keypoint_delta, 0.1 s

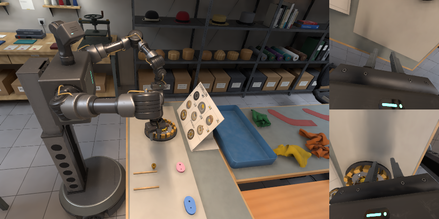R -4 802 760, 0 100 0, -88 0 -47, 35. L 3 778 1169, 0 100 0, -93 0 -37, 35. Base. Camera 904, 4 61 79, 100 -7 0

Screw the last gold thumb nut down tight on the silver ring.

R502500443485499518514499483 L500500500 B500500500
